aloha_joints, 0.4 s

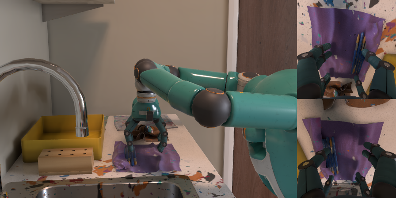R joints 114 47 -64 92 96 -101 -109, 516 -57 49, 0 1 -100, -100 -1 0, 84, tips 0 -52 146, 12 50 147, -12 48 147. L joints 115 46 -65 89 -85 100 69, 527 54 50, 2 0 -100, 100 -1 2, 77, tips 0 48 146, 12 -46 147, -12 -46 147. Torso joints 393. Base. Camera 637 1159 412, -11 -98 -18, -99 11 -1
[2.011, 0.797, -1.142, 1.552, -1.477, 1.746, 1.210, 0.61, 0.000, 0.048, 0.146, 0.012, -0.046, 0.147, -0.012, -0.046, 0.147, 1.992, 0.815, -1.120, 1.597, 1.675, -1.756, -1.909, 0.66, 0.000, -0.052, 0.146, 0.012, 0.050, 0.147, -0.012, 0.048, 0.147, 0.393, 0.000, 0.000, 0.000]

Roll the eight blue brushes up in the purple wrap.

[2.023, 0.758, -1.165, 1.443, -1.554, 1.710, 1.129, 0.46, 0.000, 0.039, 0.146, 0.012, -0.036, 0.147, -0.012, -0.036, 0.147, 1.997, 0.784, -1.134, 1.478, 1.588, -1.724, -2.013, 0.48, 0.000, -0.040, 0.146, 0.012, 0.038, 0.147, -0.012, 0.037, 0.147, 0.393, 0.000, 0.000, 0.000]
